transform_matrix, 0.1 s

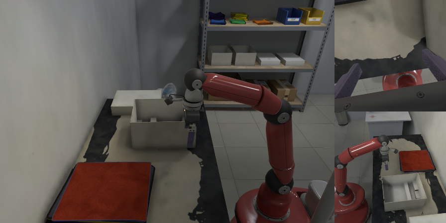R 480 44 900, 6 0 -100, 3 -100 0, 110. Camera 541 810 1453, 2 -86 -51, -100 -2 -1
matrix: 0.998 0.026 0.058 0.480 0.026 -1.000 0.000 0.044 0.058 0.001 -0.998 0.900; gripper: 0.110

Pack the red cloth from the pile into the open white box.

matrix: 0.990 0.050 0.128 0.511 0.050 -0.999 0.006 0.085 0.128 0.001 -0.992 0.901
